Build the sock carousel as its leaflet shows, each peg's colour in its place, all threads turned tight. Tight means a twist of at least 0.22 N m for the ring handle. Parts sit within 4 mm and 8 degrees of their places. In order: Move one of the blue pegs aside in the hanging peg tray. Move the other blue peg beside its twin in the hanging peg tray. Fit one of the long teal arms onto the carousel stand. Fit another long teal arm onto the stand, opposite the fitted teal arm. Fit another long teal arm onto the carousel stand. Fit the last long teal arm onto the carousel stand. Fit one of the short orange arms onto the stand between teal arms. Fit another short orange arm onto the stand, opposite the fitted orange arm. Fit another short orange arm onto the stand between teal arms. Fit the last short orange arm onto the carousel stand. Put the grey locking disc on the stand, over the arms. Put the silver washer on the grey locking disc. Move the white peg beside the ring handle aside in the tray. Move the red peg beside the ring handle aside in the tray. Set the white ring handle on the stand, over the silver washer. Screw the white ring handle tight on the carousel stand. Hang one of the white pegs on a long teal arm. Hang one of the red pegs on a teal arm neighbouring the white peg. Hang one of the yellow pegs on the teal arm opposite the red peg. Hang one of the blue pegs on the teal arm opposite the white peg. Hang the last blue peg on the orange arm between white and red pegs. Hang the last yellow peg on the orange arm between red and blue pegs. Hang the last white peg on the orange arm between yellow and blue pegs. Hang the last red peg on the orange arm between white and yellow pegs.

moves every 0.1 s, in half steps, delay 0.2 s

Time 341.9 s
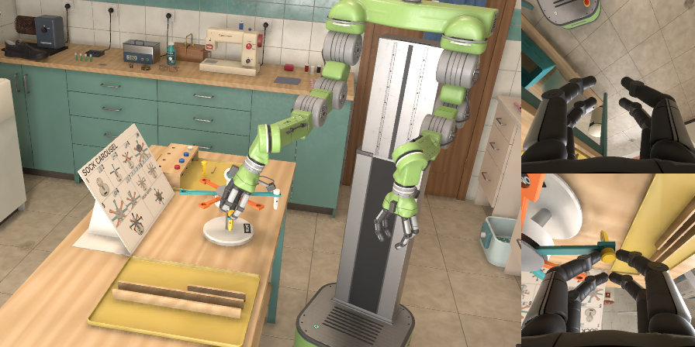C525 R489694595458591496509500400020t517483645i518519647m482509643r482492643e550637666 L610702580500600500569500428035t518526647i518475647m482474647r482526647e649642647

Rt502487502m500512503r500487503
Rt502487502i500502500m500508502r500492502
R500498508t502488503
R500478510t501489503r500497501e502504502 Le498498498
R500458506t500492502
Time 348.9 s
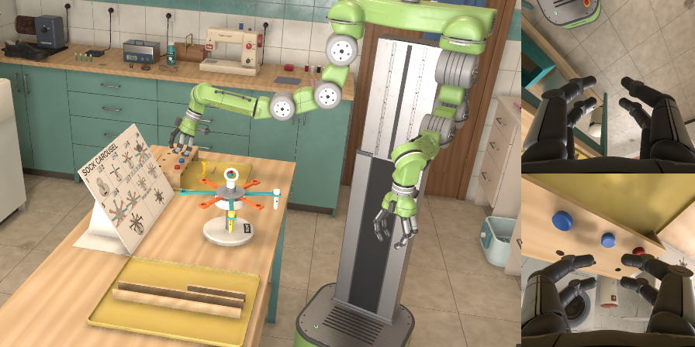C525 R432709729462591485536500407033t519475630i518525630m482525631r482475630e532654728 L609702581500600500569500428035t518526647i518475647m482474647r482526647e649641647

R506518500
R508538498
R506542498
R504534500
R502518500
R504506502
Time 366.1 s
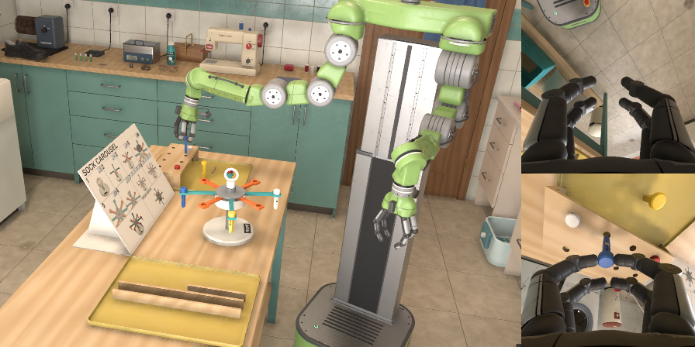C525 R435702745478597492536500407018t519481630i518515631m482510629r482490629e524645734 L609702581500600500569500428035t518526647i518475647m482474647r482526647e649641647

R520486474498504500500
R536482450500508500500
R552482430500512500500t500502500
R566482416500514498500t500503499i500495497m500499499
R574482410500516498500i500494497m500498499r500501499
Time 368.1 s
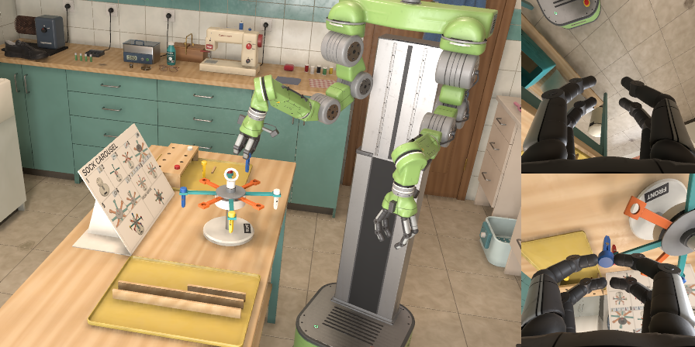C525 R500682666477597509465500406018t519481631i518515632m482510630r482490630e566649710 L610702580500600500569500428035t518526647i518475647m482474647r482526647e649641647

R520498468498510500500
R510498488i500497498
hold
hold
Rm500501501
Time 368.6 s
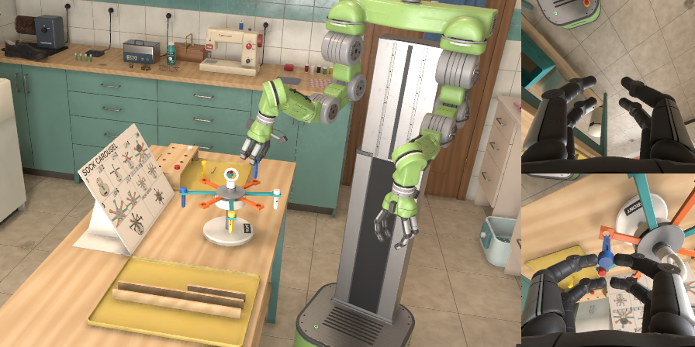C525 R504681657477597510457499410018t519481631i518515631m482510630r482489630e565648706 L610702580500600500569500428035t518526647i518475647m482474647r482526647e649640647

R502500500
hold
R502502500
R500506502502500500500
R500514502
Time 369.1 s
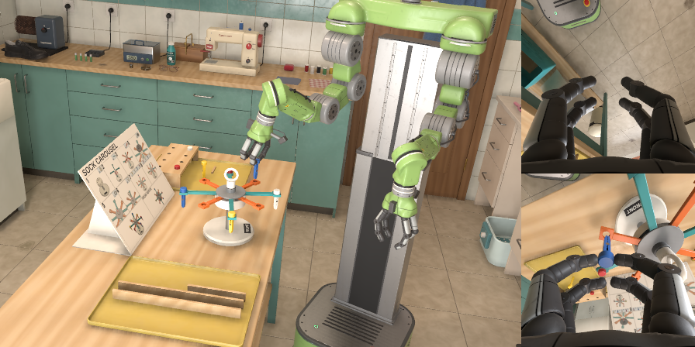C525 R504681657477597510457499410018t519481631i518515631m482510630r482489630e565648706 L610702580500600500569500428035t518526647i518475647m482474647r482526647e649640647

R502522500504500498500
R502532500
R500542502
R502550502
R502552502
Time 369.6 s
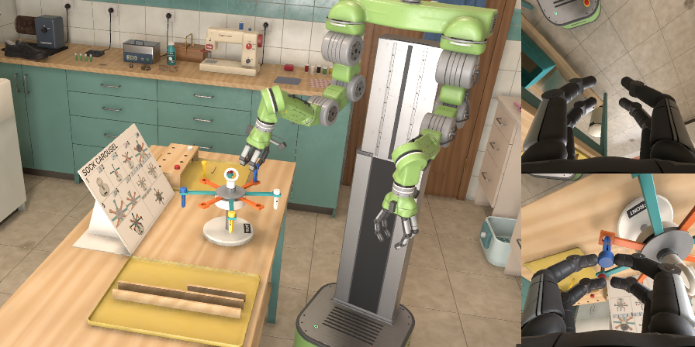C525 R504688657478597512457502410018t519481631i518515631m482510630r482489630e565651706 L610702580500600500569500428035t518526647i518475647m482474647r482526647e649640647

R502544502
R502532502
R502516502
hold
R502502502t500504499i500495499m500498499r500502500
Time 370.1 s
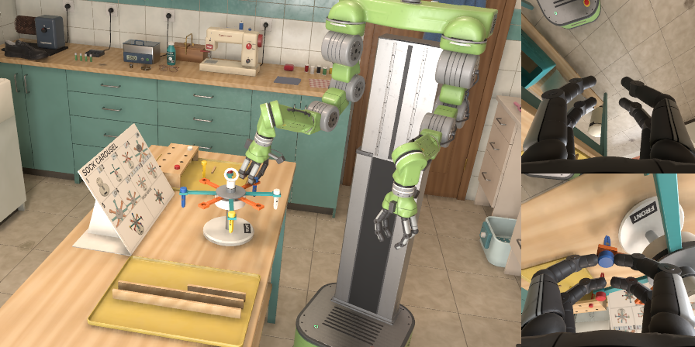C525 R504698657478597512457502410018t519481631i518514631m482510630r482489630e566655707 L610702580500600500569500428035t518526647i518475647m482474647r482526647e649640647

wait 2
Rt500501500i500498500m500501500r500500499
Rt500499500i500501500r500498500
Rm500503501r500497500
Rt500498500i500502500m500503501r500496501
Rt500497500i500503500m500504500r500496500
Rt500495500i500505500m500505500r500495500
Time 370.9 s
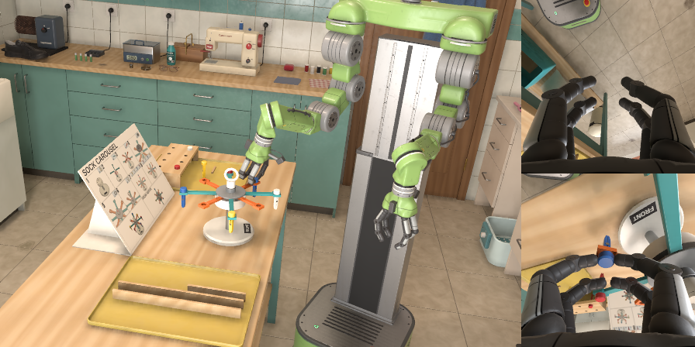C525 R504698657478597512457502410019t519480631i518515631m482511630r482489630e566655707 L610702580500600500569500428035t518526647i518475647m482474647r482526647e649640647

Rt500492499i500511500m500513500r500488500
Rt500495500i500513501r500489501
Rt500499500i500509501
Rt500502500i500506501
hold
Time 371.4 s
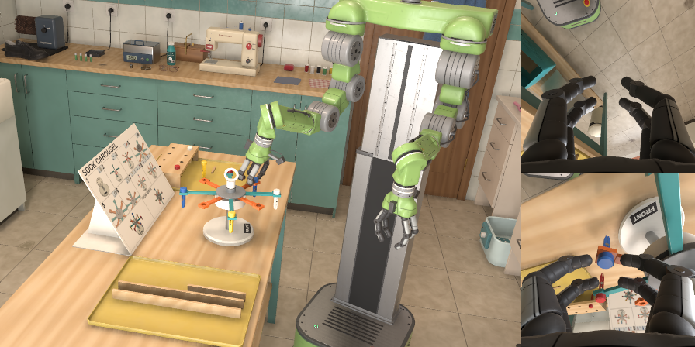C525 R504699657478597512457502410037t519473631i518526630m482524631r482476630e566656707 L610702580500600500569500428035t518526647i518475647m482474647r482526647e649640647

Ri500502501
R500492502t500501500i500501501
R500482502i500500501
R498468504i500498500
R494456510i500497500
R482458526500496498500
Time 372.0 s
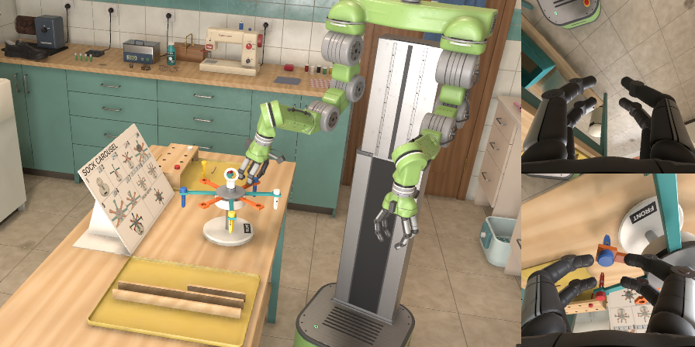C525 R504696657478597512457502410037t519475630i518528631m482525631r482475631e566654707 L610702580500600500569500428035t518526647i518475647m482474647r482526647e649640647

R466470546500494496500
R450486568498492496500e486508512 Le500498498
R438496584498490496500
R434504592498490496500
R434508594498490498500
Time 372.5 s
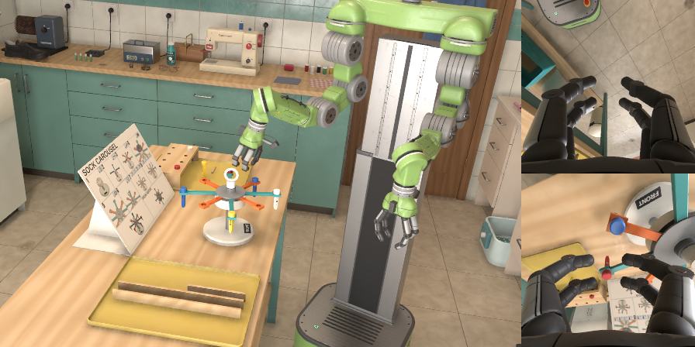C525 R496689668480597510462502408034t519475630i518526631m482525631r482475631e563654710 L610702580500600500569500428035t518526647i518475647m482474647r482526647e649640647

R436516592498490500500
R438524590500490500500
R440532590500490502500
R442538590500490502500
R444542590500490504500
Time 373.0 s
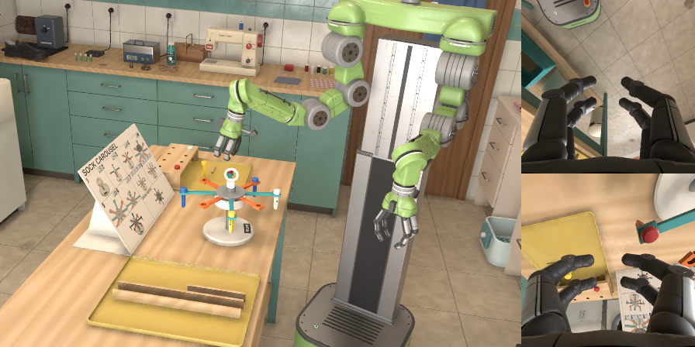C525 R478693692482598506471501404034t519475630i518526631m482525631r482475631e557658714 L610702580500600500569500428035t518526647i518475647m482474647r482526647e649640647

R444542590500490504500
R448540590502492506500
R450540592502492506500
R454538592502492506500
R458534588502494506500
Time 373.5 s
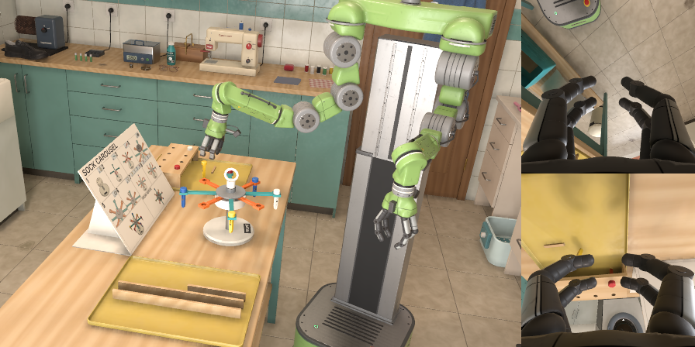C525 R463705716480598504479500402034t519475630i518526631m482525631r482475631e550662720 L609702580500600500569500428035t518526647i518475647m482474647r482526647e649640647

R470526570502496506500
R482516546502496504500
R492508526
hold
hold
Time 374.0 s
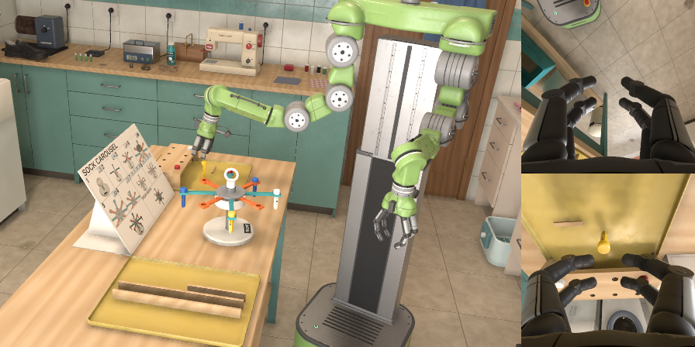C525 R455712734477597503484500401034t519475630i518525631m482525631r482475631e545663725 L609702581500600500569500428035t518526647i518475647m482474647r482526647e649640647

R504498498500500502500
R502498500
R502504500e504490500
R500522498e502494498
R500538498e502506498
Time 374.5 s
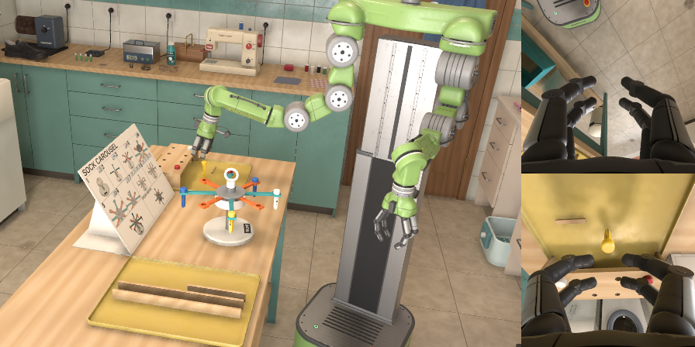C525 R454712734476597504484500401034t519475630i518525631m482525631r482475631e545662725 L610702580500600500569500428035t518526647i518475647m482474647r482526647e649640647

R502544498
R502532500
R502516500
hold
hold
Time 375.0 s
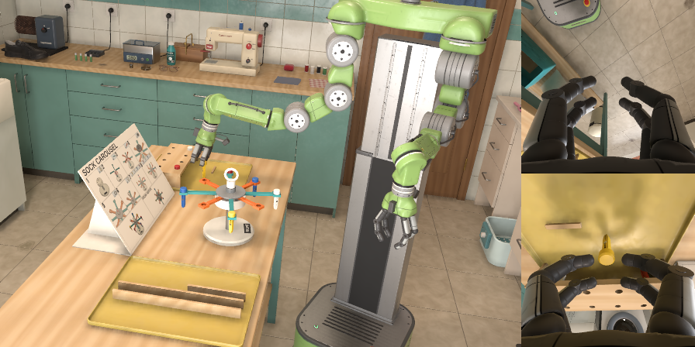C525 R454721734476597503484500401034t519475630i518525631m482525631r482475631e546664725 L609702580500600500569500428035t518526647i518475647m482474647r482526647e649640647

hold
hold
Rt500503500i500496500m500496500r500504500
Rt500509500i500490500m500491500r500510500
Rt499500500i500498499m500498499r500502499
Rt500502499i500495498m500495498r500505498
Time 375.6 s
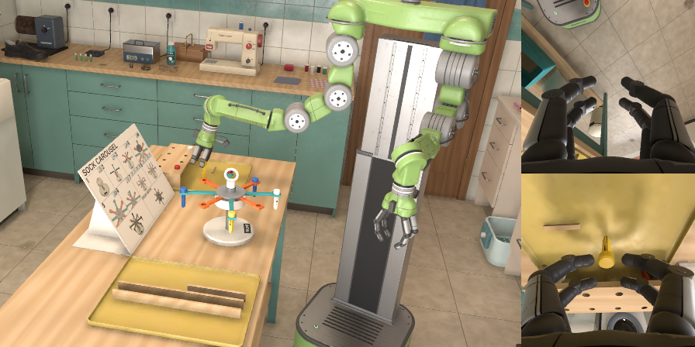C525 R454721733476597504484500401031t519477630i518524631m482523631r482477631e546664725 L609702581500600500569500428035t518526647i518475647m482474647r482526647e649640647

Rt500499500i500497500m500497500r500503500
Rt500503501i500496501m500496501r500504501
Rt500504501i500496501m500496501r500504501
Rt500505500
Rt500501499i500498499r500502499
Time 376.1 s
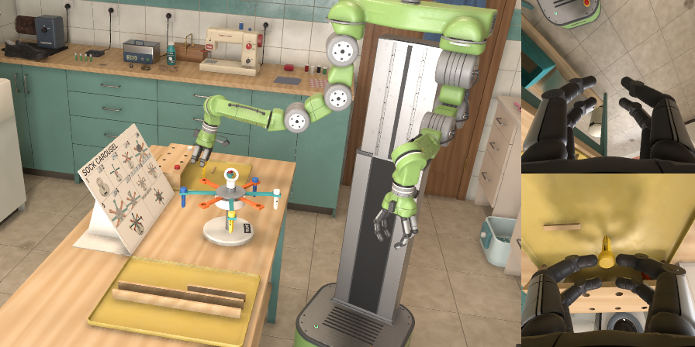C525 R454721734476597504484500401021t518480631i518517631m482517630r482484631e546664725 L609702581500600500569500428035t518526647i518475647m482474647r482526647e649640647

Rt500503497i500493496m500495497r500505497
Rt500506496i500488493m500491495r500509495
Rt500507496i500487493m500490494r500510494
R502488502t500509496i500487494m500491496r500509496
R502462500i500487494
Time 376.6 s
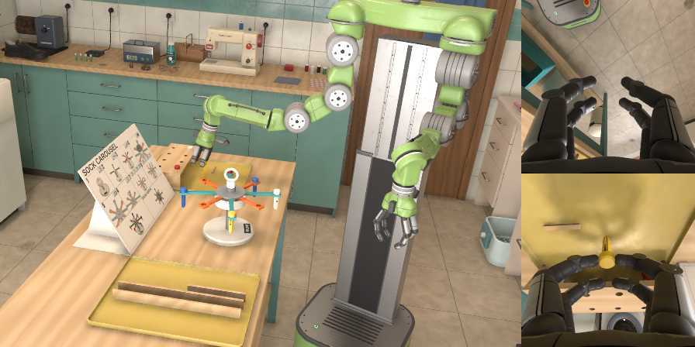C525 R454721733476597504484500401017t518482630i518515630m482509627r482491627e546664725 L609702580500600500569500428035t518526647i518475647m482474647r482526647e649640647

R504446500m500496499r500504499
R504464500t500508497i500488495m500497499r500503499
R504488502t500506498i500490496m500499500r500501500
Rt500504498i500493497m500502501r500499501
Rt500503499i500494498m500503502r500497502
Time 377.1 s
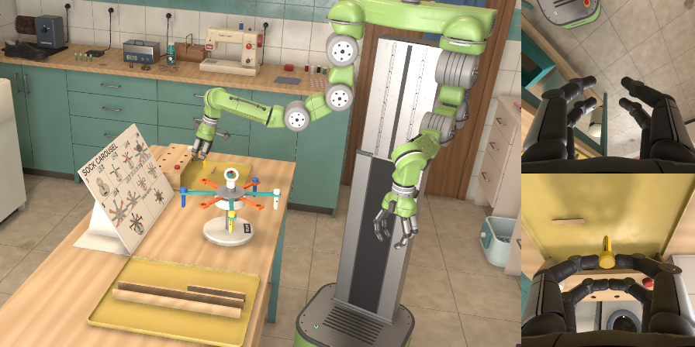C525 R454714734476597504484500401016t518483630i518515630m482507627r482494627e545662725 L610702580500600500569500428035t518526647i518475647m482474647r482526647e649640647

R502498496t500502499i500496498m500504502r500496502
R504490484i500496499m500504502r500496502
R506480466i500497499
R508468440t500502499r500498501
R510458418
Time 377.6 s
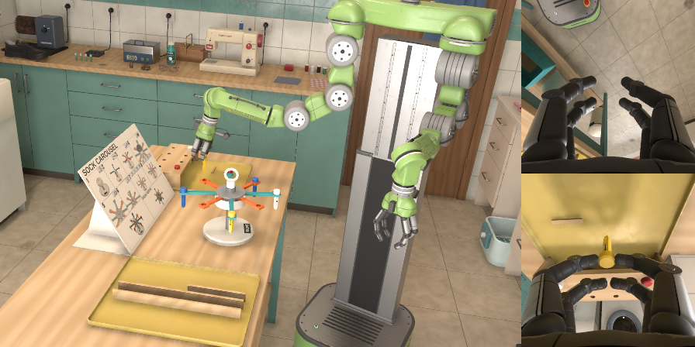C525 R454713731476597504484500401018t518482631i518516631m482511629r482490629e546662724 L609702581500600500569500428035t518526647i518475647m482474647r482526647e649640647

R512452404500502500500t500503499i500496498
R512450400t500504498i500494497m500498499r500502499
R512448398t500505497i500493496m500497498r500503498
R514450400500500500500t500505497i500492496m500496498r500504498
R512448398
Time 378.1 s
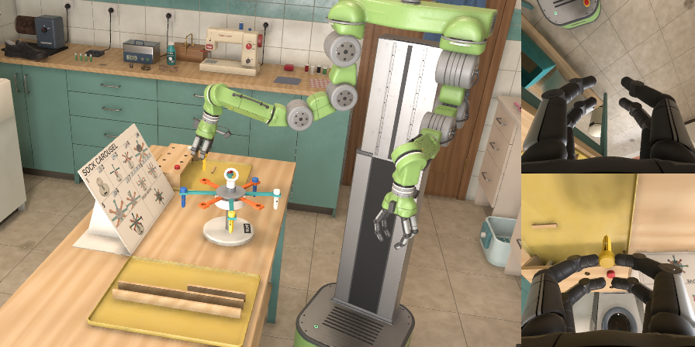C525 R456702708476597504483500401017t518482631i518515631m482511629r482489629e546658716 L610702580500600500569500428035t518526647i518475647m482474647r482526647e649640647

R510450398498500500500t500505498
R510450398
R510452398498502500500t500504498i500493497m500501500r500499500
R510454396t500503498i500495498m500502501r500498501
R512460398500500502500t500503499m500503502r500497502
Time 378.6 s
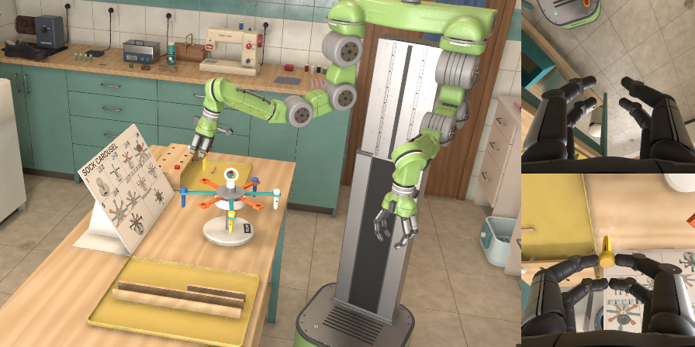C525 R459689681475597504483500401017t518482631i518515631m482508628r482492628e542650705 L609702580500600500569499428035t518526647i518475647m482474647r482526647e649640647

R514472404i500496499
R516482416t500503499m500502501
R512492442498500500500r500499501
R508496466t500502499i500496498m500502500r500498500
R506498486
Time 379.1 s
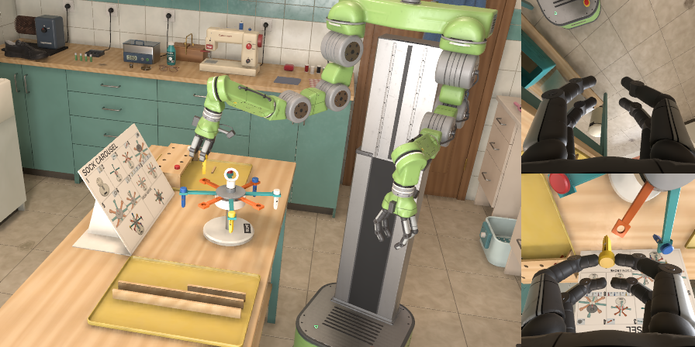C525 R461681656475597505482501402018t518482631i518516631m482511629r482490630e538643694 L610702580500600500569500428035t518526647i518475647m482474647r482526647e649640647

Rr500499500
Rt500504498i500494497m500497499r500503499
Rt500506497i500491496m500494498r500506498
Rt500507497i500489495m500493497r500507497
Rt500506497i500491496m500497498r500503498
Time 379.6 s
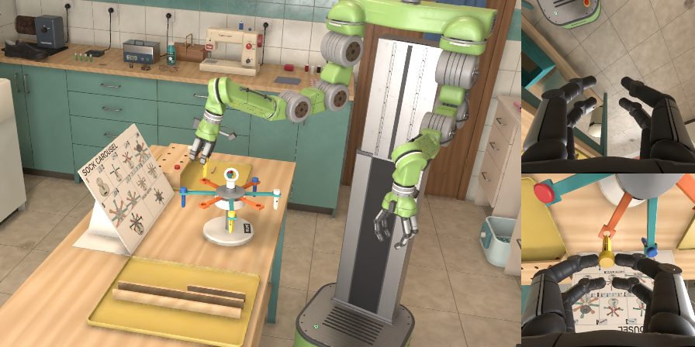C525 R462681653475597505482500402017t518482631i518515631m482511629r482490629e538643693 L610702581500600500569500428035t518526647i518475647m482474647r482526647e649640647

R502502502t500505498i500493497m500501500r500499500
R502506502t500504498i500495497m500503501r500497501
R502512502t500503499i500496498m500503502r500497502
R502520502m500503502r500497502
R502532502t500502499i500496499
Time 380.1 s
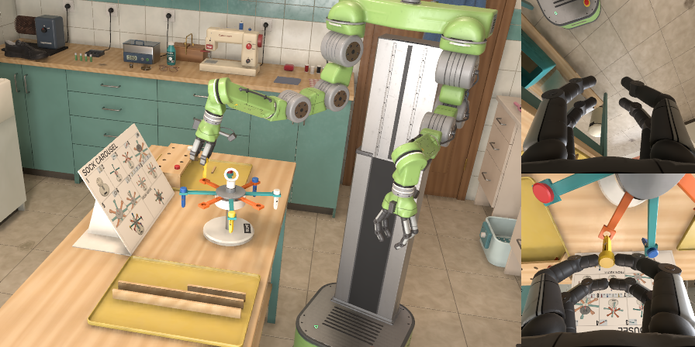C525 R462682653475597505482500402017t518482631i518515631m482509628r482492628e538643693 L610702580500600500569500428035t518526647i518475647m482474647r482526647e649640647

R502542502i500497499m500502501r500498501
R502548502
R502550500t500502499
R504542502i500496498
R504528502t500503498i500495497m500499499r500501499
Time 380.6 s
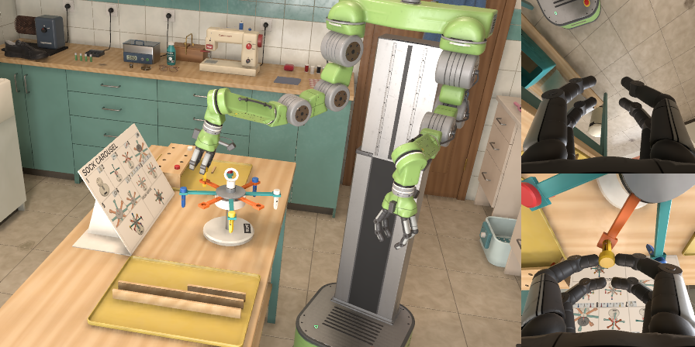C525 R462693653475597505482500402018t518482631i518516631m482512630r482489630e539648694 L610702580500600500569500428035t518526647i518475647m482474647r482526647e649640647

R502514502t500504498i500494497m500498499r500502499
Rt500505498i500493497m500497499
Rt500506498i500491496m500495498r500504498
Rt500507497i500490495m500495497r500505497
Rt500506498i500491496m500497498r500504498
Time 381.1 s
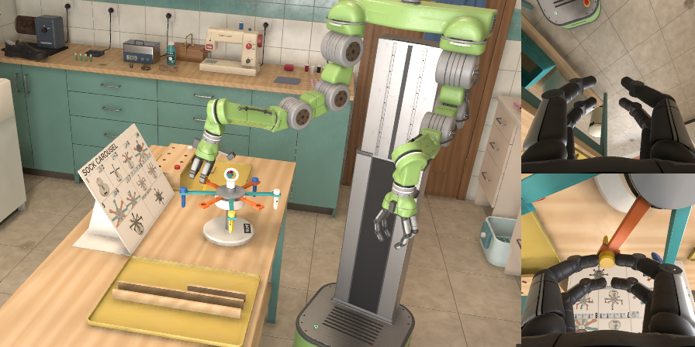C525 R462698653475597505482500402017t518482631i518515631m482510629r482490629e540650694 L610702581500600500569500428035t518526647i518475647m482474647r482526647e649640647

Rt500502499i500496498m500501500r500499500
Rt500499500i500500501m500503501r500497501
Ri500501500r500496501
Rt500498500i500502500m500504501r500496501
Rt500498500i500503500m500504501r500496501
